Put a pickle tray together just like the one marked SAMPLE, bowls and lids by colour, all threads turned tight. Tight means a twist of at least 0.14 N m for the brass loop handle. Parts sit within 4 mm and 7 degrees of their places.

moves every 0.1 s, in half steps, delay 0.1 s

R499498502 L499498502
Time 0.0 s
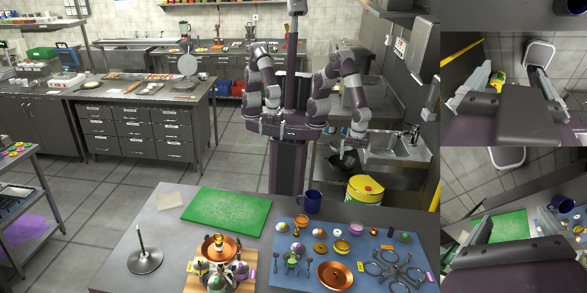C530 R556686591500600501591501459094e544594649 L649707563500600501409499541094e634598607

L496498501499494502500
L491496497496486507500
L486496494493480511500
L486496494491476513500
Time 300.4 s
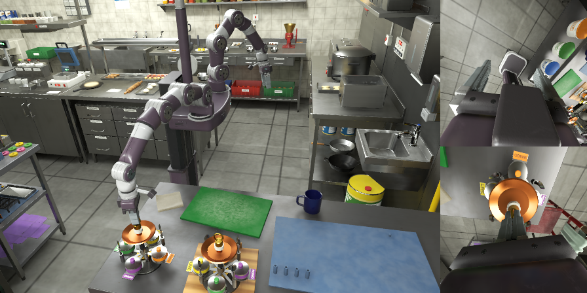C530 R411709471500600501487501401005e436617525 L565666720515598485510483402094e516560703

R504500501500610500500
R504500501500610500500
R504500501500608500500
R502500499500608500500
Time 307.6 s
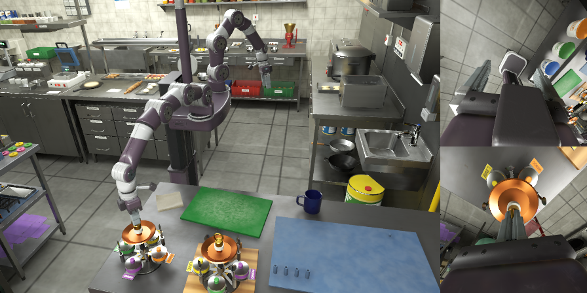C530 R411710471500600501537501407005e436617525 L565666720515598485510483402094e516560703

R502500501500608500500
R502500501500610500500
R504500501500610500500
R504500501500610500500
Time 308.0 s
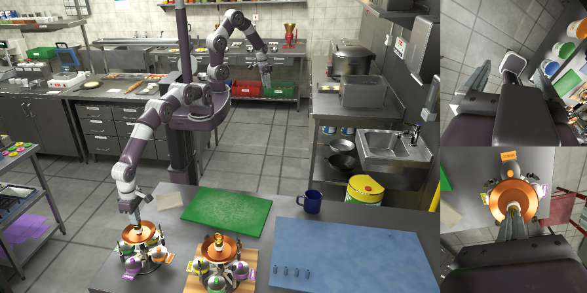C530 R411710471500600501457501410005e435617525 L565666720515598485510483402094e516560703

R504500501500608500500
R504500501500610500500
R502500499500610500500
R502500499500610500500
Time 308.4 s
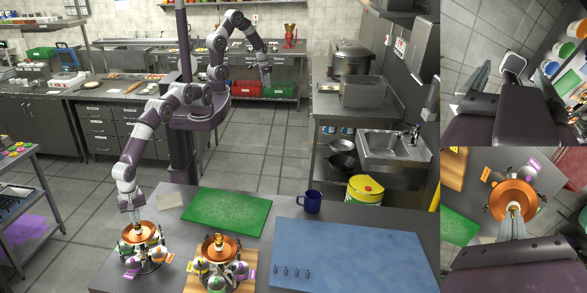C530 R411710471500600501405501470005e436617525 L565666720515598485510483402094e516560703

R502500499500602500500
R502500499500564500500
hold
hold
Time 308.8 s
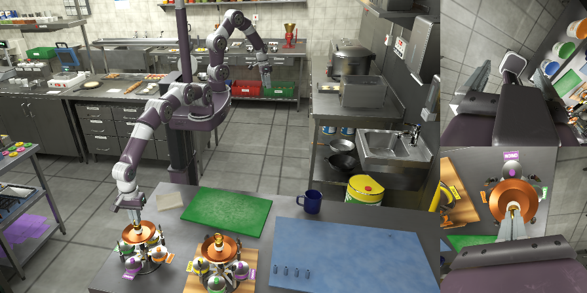C530 R411710471500600501402500518005e436617525 L565666720515598485510483402094e516560703

R502500499500500500500
hold
R502500499500500500540
R502500499500500500540
R500498500500500500523
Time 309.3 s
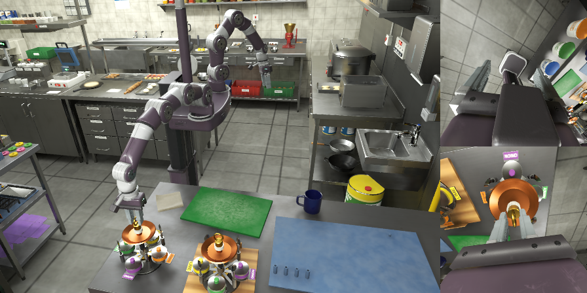C530 R411710471500600501402500518045e436617525 L565666720515598485510483402094e516560703

R500498500
hold
hold
R501498502500492500500
R501498502500454500500
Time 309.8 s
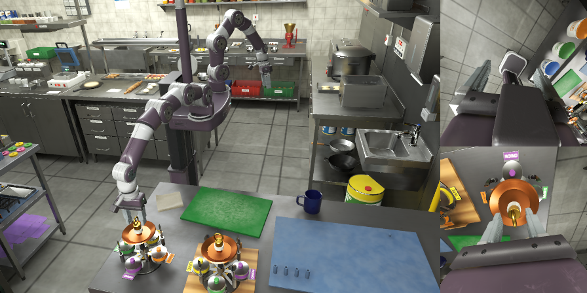C530 R411710471500600501401500517049e436617525 L565666720515598485510483402094e516560703

R500498500500414500500
R500498500500396500500
R501500502500392500500
R501500502500390500500
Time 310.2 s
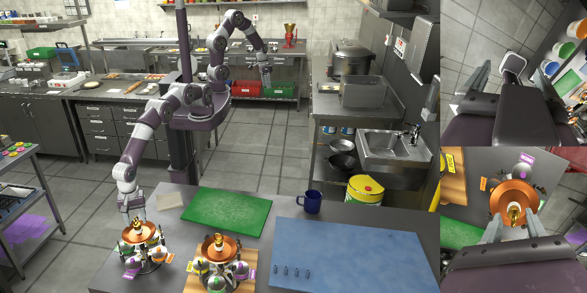C530 R411710471500600501410501456049e436617525 L565666720515598485510483402094e516560703

R501498502500390500500
R500498500500390500500
R500498500500390500500
R501500502500390500500
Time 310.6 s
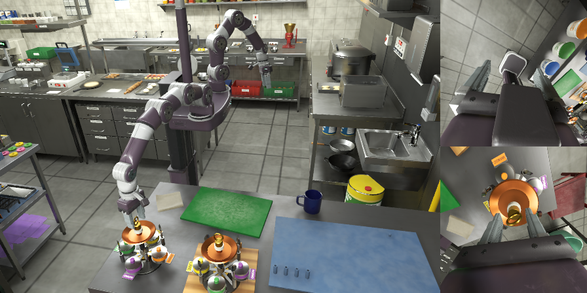C530 R411710471500600501471501404049e436617525 L565666720515598485510483402094e516560703

R501498502500390500500
R498498501500392500500
R498498501500390500500
R501500502500390500500
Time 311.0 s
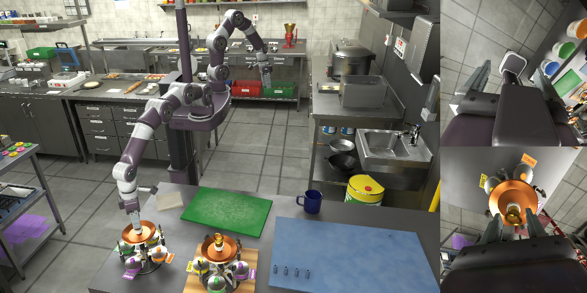C530 R411710471500600500551500414049e436617525 L565666720515598485510483402094e516560703

R501500502501390502500
R501498502501390502500
R502498499500392500500
R500500500502392499500
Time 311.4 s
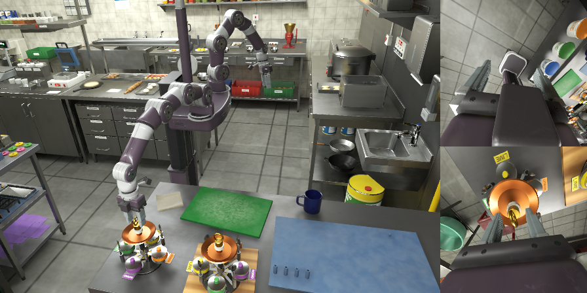C530 R411710471500600500598500479049e436617525 L565666720515598485510483402094e516560703

R501500502501390502500
R501498502500390500500
R500498500500392500500
R500500500500390500500
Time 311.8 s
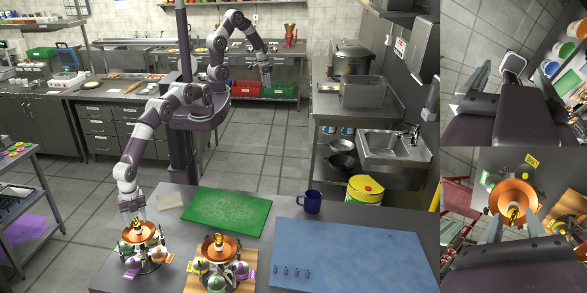C530 R411710471500600501582499557049e436617525 L565666720515598485510483402094e516560703

R500498500500390500500
R501498502500392500500
R501498502498390501500
R500498500498390501500
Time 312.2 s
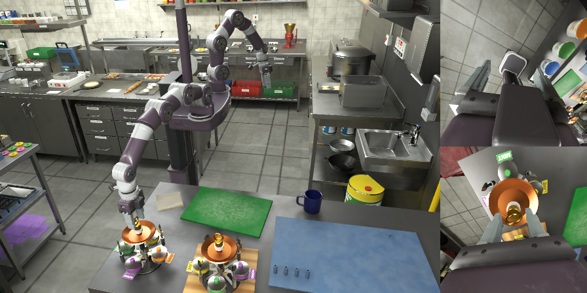C530 R411710471501600501514499599049e436617525 L565666720515598485510483402094e516560703

R500498500501390502500
R501498502501390502500
R500498500500398500500
R500498500500436500500
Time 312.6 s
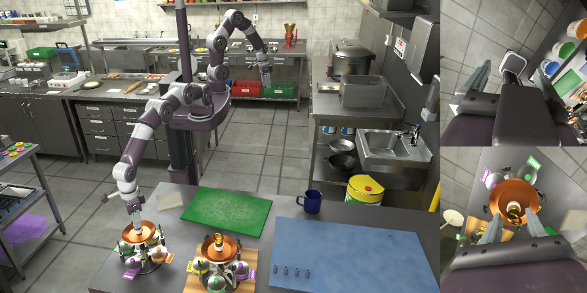C530 R411710471500600500437500578049e436617525 L565666720515598485510483402094e516560703

R501500502
hold
R501498502500500500460
R500498500500500500460
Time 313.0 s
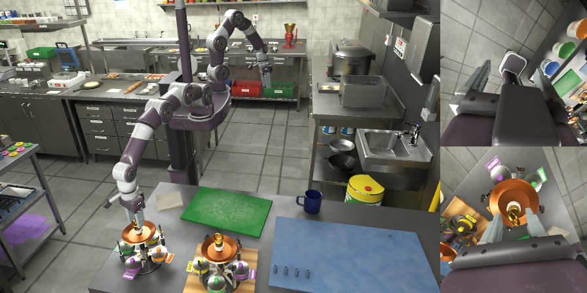C530 R411710471500600501424500565047e436617525 L565666720515598485510483402094e516560703

R500498500500500500468
hold
hold
hold
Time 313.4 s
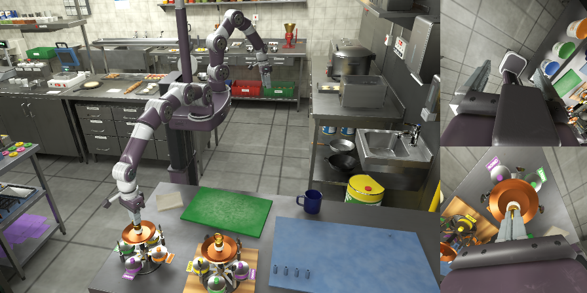C530 R411710471500600501424500565005e436617525 L565666720515598485510483402094e516560703

R502500499500508500500
R502500499500546500500
R502500499500588500500
R502500499500606500500
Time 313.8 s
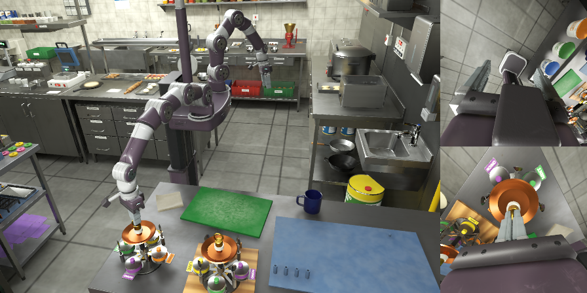C530 R411710471500600501441500581005e436617525 L565666720515598485510483402094e516560703

R500500500498608501500
R500500500498608501500
R500500500500610500500
R501500502500610500500
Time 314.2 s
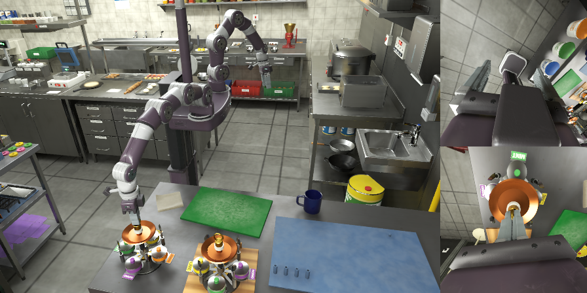C530 R411710471500600501518499598005e436617525 L565666720515598485510483402094e516560703

R501500502498610501500
R501500502500610500500
R501500502500610500500
R501500502498608501500
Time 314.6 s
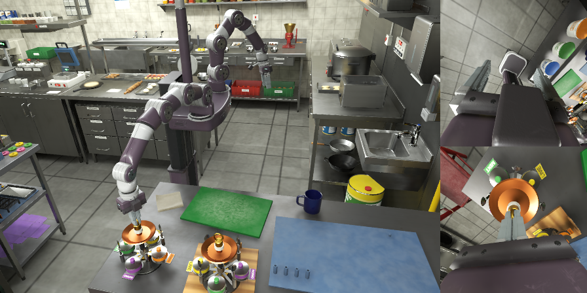C530 R411710471500600501585500553005e436617525 L565666720515598485510483402094e516560703

R501500502500608500500
R501500502500610500500
R502500501498610501500
R502500501498610501500
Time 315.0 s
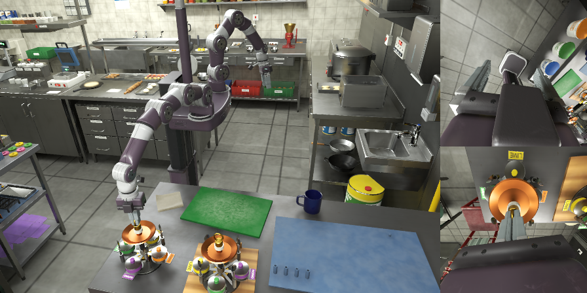C530 R411710471500600501597500475005e436617525 L565666720515598485510483402094e516560703

R502500501500610500500
R502500501500610500500
R502500501498608501500
R502500501500610500500
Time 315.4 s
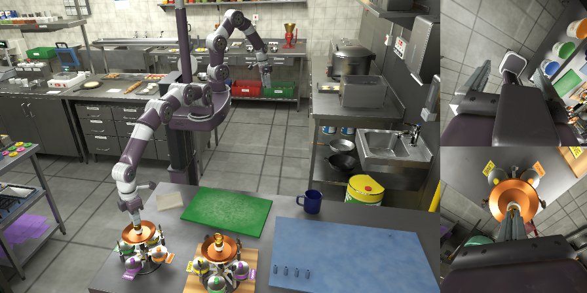C530 R411710471500600501547501412005e436618525 L565666720515598485510483402094e516560703

R502500501500610500500
R502500501500610500500
R502500501500610500500
R502500501500608500500
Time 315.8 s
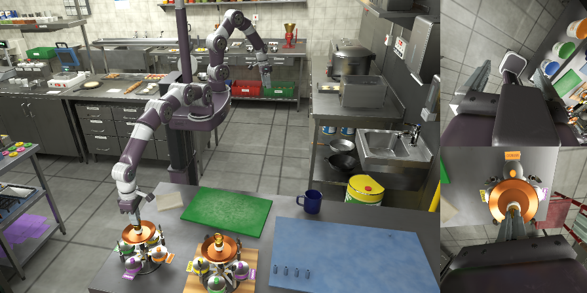C530 R411710471500600501467501406005e435618525 L565666720515598485510483402094e516560703

R502500501500610500500
R502500501500610500500
R502500499500610500500
R502500499500610500500
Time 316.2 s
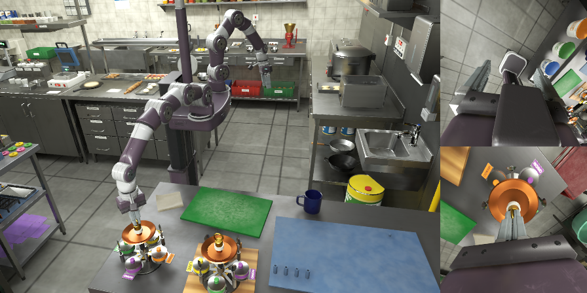C530 R411710471500600501408501460005e435617525 L565666720515598485510483402094e516560703

R502500499500602500500
R502500499500564500500
hold
R502500499500504500500
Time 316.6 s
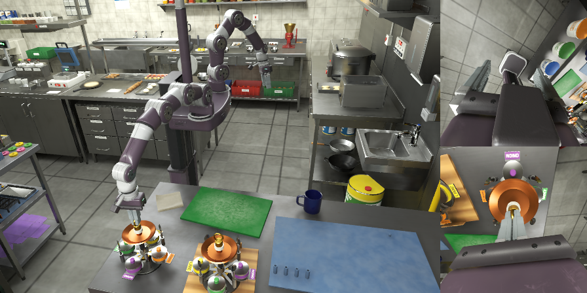C530 R411710471500600501402500517005e436617525 L565666720515598485510483402094e516560703

hold
hold
R502500499500500500540
R502500499500500500540
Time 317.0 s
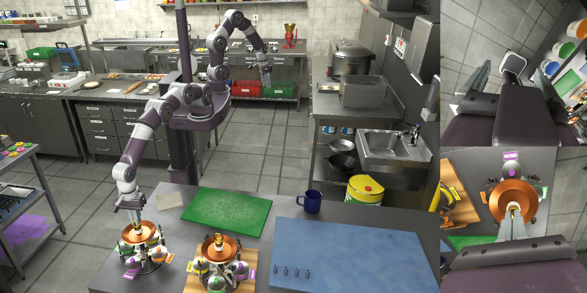C530 R411710471500600501402500518020e436617525 L565666720515598485510483402094e516560703

R502500499500500500530
R500498500
R499498502500492500500
R499498502500458500500
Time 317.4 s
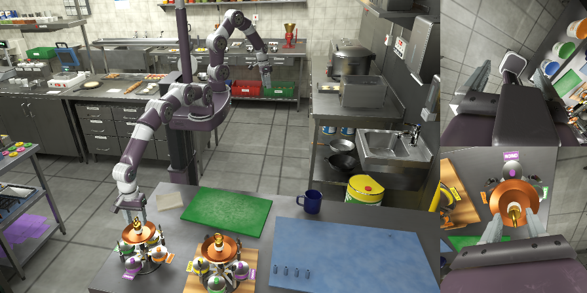C530 R411710471500600501401500516050e436617525 L565666720515598485510483402094e516560703

R501498502500422500500
R500498500500404500500
R500498500500400500500
R501498502500400500500
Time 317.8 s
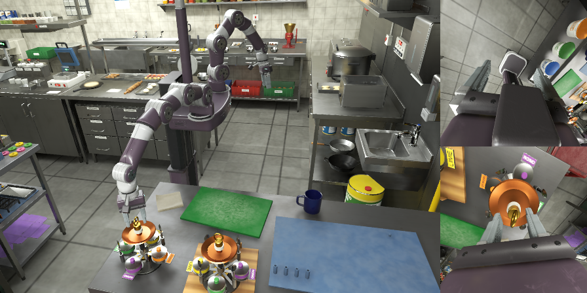C530 R411710471500600501412501452050e436618525 L565666720515598485510483402094e516560703

R501498502500402500500
R501498502500400500500
R500500500500400500500
R500500500500402500500
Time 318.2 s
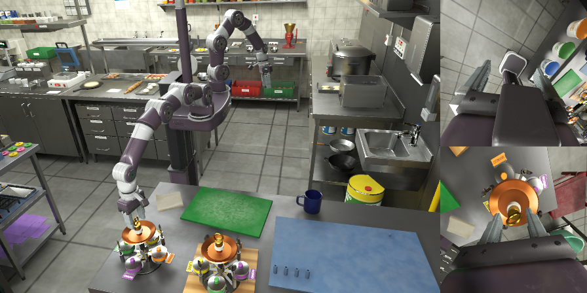C530 R411710471500600501469501405050e436617525 L565666720515598485510483402094e516560703

R501498502500402500500
R501498502500402500500
R501498502500400500500
R501498502500400500500
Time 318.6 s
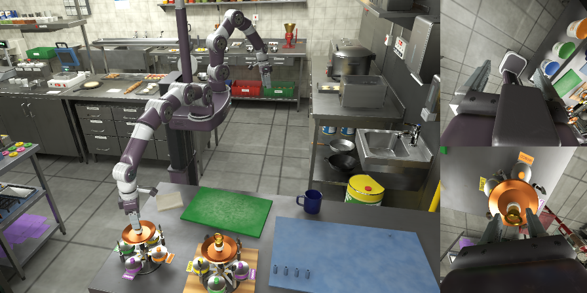C530 R411710471500600500541500409050e436617525 L565666720515598485510483402094e516560703

R500498500500408500500
R500500500502442499500
hold
R501498502501498502500
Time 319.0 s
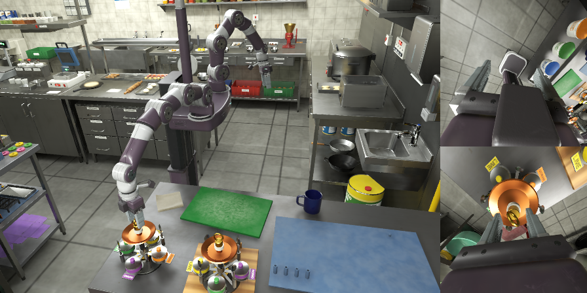C530 R411710471500600501577500436050e436618525 L565666720515598485510483402094e516560703

R501498502500500500460
R501498502500500500460
R500498500500500500460
R500500500500500500481
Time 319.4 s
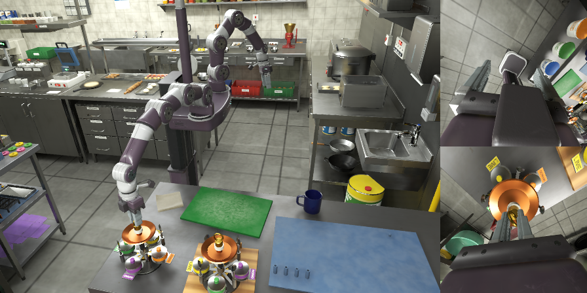C530 R411710471500600501577501436007e436618525 L565666720515598485510483402094e516560703

hold
hold
R502500499500506500500
R502500499500534500500
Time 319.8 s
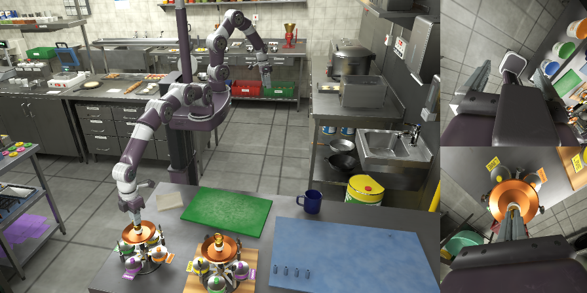C530 R411710471500600501576501434005e436618525 L565666720515598485510483402094e516560703

R500500500500566500500
R500500500500580500500
R500500500500582500500
R500500500500582500500
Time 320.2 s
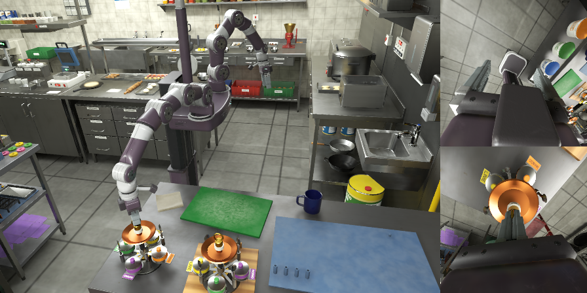C530 R411710471500600501531501405005e436618525 L565666720515598485510483402094e516560703

R500500500500578500500
R501500502500550500500
hold
hold
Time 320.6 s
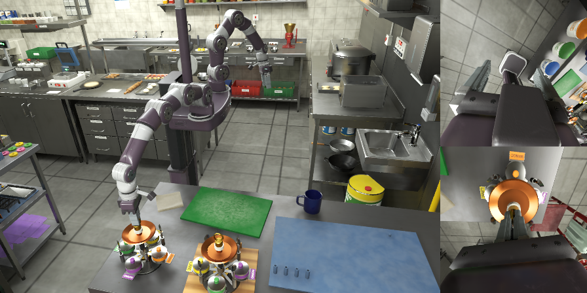C530 R411710471500600501498501400008e436618525 L565666720515598485510483402094e516560703

hold
R501500502500508500540
R501500502500508500540
R500498500500506500531
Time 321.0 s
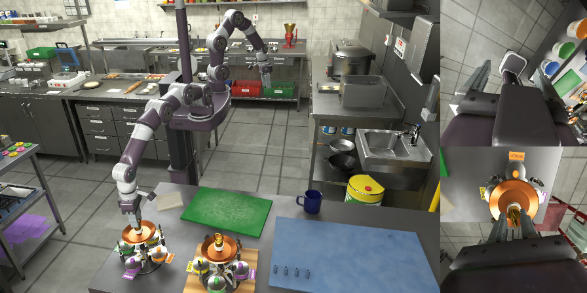C530 R411710471501600501495501400048e436618525 L565666720515598485510483402094e516560703

hold
hold
hold
R501490502500500500534
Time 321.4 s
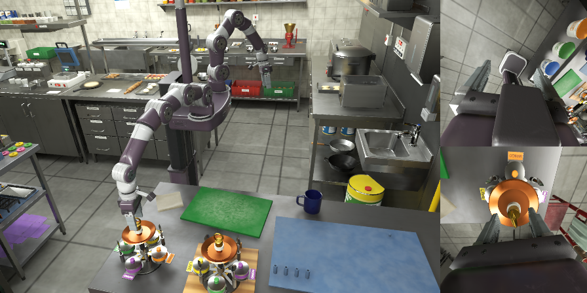C530 R411710471501600501494501400060e436618525 L565666720515598485510483402094e516560703

R504476505
R506460515
R513448530
R523450549
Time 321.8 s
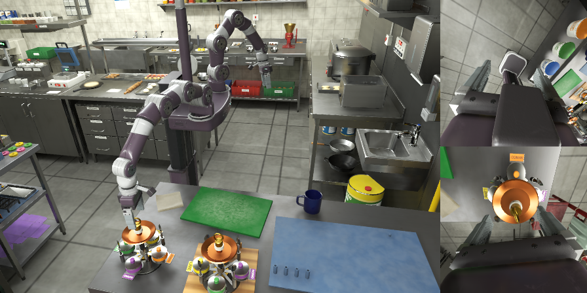C530 R412703474500600501494501400094e437608527 L565666720515598485510483402094e516560703

R535466575
R542480592
R544484599
R543484594
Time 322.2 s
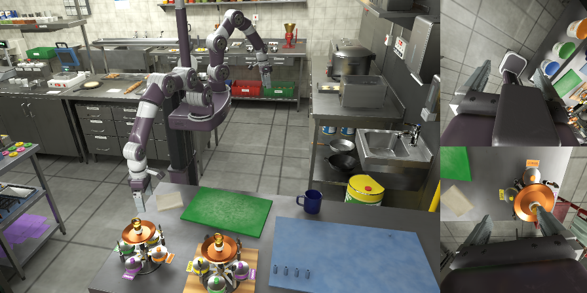C530 R421698492500600500494500400094e441590536 L565666720515598485510483402094e516560703

R537488583
R530490566
R523494548
R513496530
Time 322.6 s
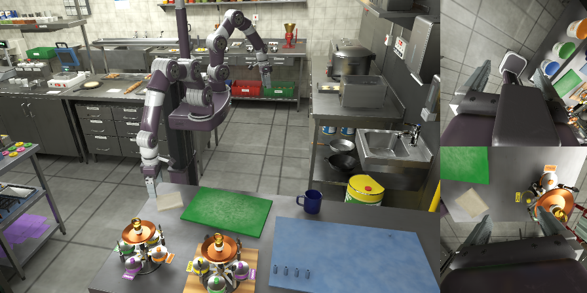C530 R427695506500600500494500400094e444582543 L565666720515598485510483402094e516560703

R506498513
hold
hold
hold
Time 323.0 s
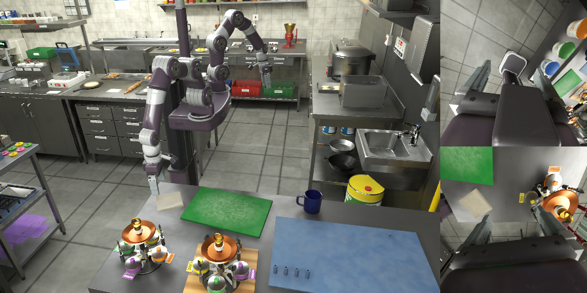C530 R428695508501600501494501400094e445581544 L565666720515598485510483402094e516560703

hold
hold
hold
hold
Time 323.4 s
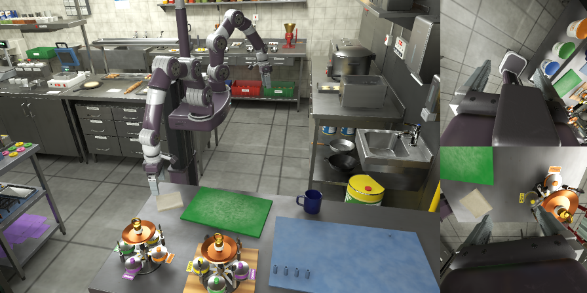C530 R428695508501600501494501400094e445581544 L565666720515598485510483402094e516560703

hold
hold
hold
